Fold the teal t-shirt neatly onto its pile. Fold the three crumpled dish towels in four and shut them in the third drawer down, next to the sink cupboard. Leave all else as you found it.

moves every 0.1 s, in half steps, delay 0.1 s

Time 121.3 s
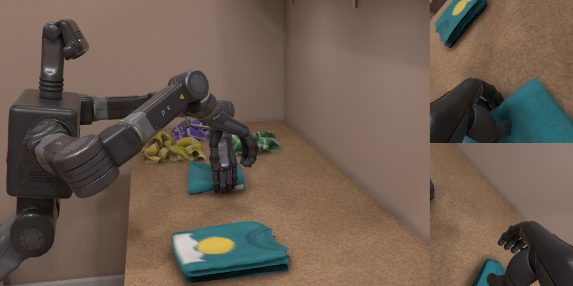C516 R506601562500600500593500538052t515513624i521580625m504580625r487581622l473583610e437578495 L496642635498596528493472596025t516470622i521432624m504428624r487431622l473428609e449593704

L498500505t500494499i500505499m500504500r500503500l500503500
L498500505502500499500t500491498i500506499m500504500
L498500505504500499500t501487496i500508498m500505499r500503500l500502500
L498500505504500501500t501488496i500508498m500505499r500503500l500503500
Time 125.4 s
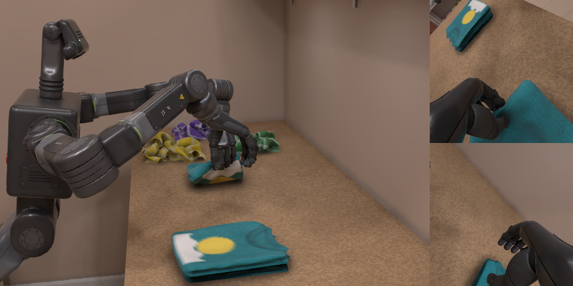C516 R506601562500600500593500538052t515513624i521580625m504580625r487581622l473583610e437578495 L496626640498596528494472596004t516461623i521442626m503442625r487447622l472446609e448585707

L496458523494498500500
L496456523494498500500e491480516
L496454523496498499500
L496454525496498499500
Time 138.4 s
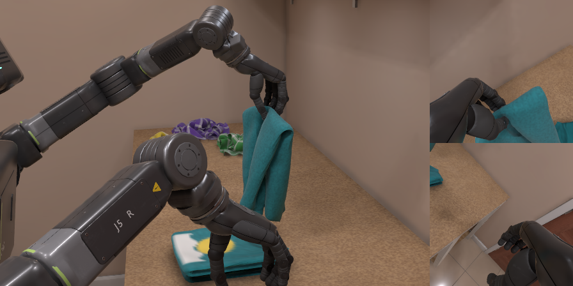C516 R509601424500600500593500538052t515513624i521580625m504580625r487581622l473583610e439578357 L527567537505600501404505474004t513461623i521443626m504442626r487447623l472446609e439550570

B500509500
B500522500
B500535500
B500546500
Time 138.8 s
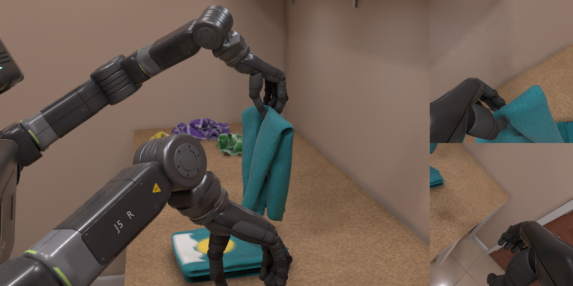C516 R508601427500600501593500538052t515513624i521580625m504580625r487581622l473583610e439578361 L527566539505600502404505474004t513461623i521443626m504442626r487447623l472446609e438550574

B500555500
B500560500
B500560500
B500555500
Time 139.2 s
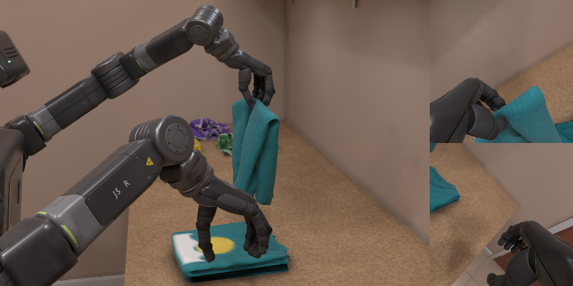C516 R503601451500600500592500538052t515513624i521580625m504580625r487581622l473583610e434578383 L522567564505600501404505474004t513461623i521443626m504442626r487447623l472446609e433550597

L498496494 B500548500
B500538500
B500525500
B500512500
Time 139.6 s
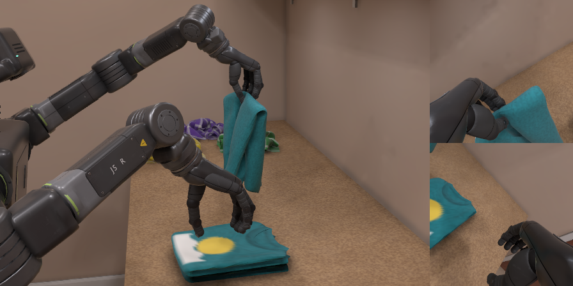C516 R498601472500600500593500538052t515513624i521580625m504580625r487581622l473583610e429578404 L517567585505600501404505474004t513461623i521443626m504442626r487447623l472446609e429550616

hold
hold
hold
hold
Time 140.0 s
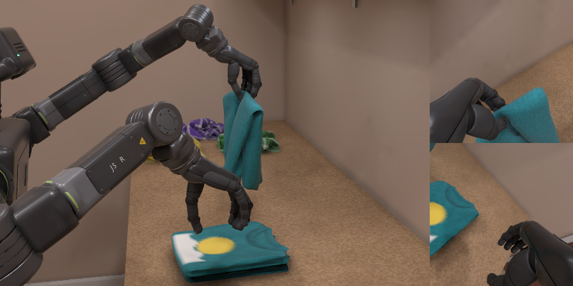C516 R498601474500600500593500538052t515513624i521580625m504580625r487581622l473583610e428578407 L516567587505600501404505474004t512461623i521443626m504442626r487447623l472446609e429550619

hold
hold
hold
hold
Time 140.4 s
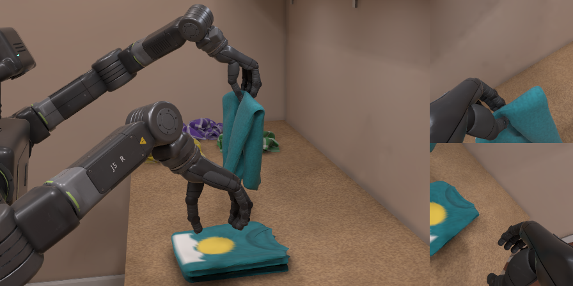C516 R498601474500600500593500538052t515513624i521580625m504580625r487581622l473583610e429578407 L516567587505600501404505474004t512461623i521443626m504442626r487447623l472446609e428550620

hold
hold
hold
hold
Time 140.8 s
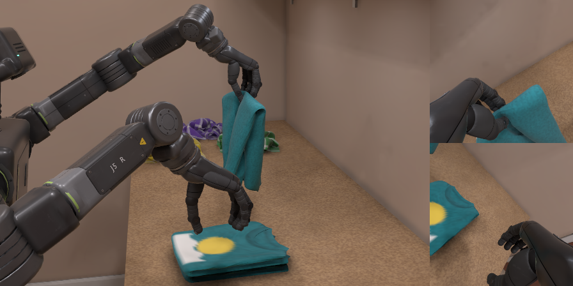C516 R498601474500600500593500538052t515513624i521580625m504580625r487581622l473583610e428578407 L517567587505600501404505474004t513461623i521443626m504442626r487447623l472446609e428550620

hold
L478498497
L457498494500502500500
L447498496
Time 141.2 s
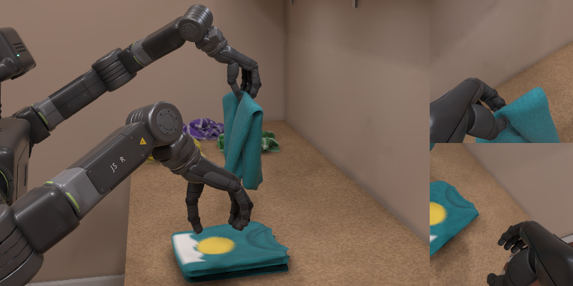C516 R498601474500600500593500538052t515513624i521580625m504580625r487581622l473583610e428578407 L515567586505600501404505474004t512461623i521443626m504442626r487447623l472446609e428550621

L447500496499502503500
L449502493
L448502491499502503500
L446504492499502503500e479496525
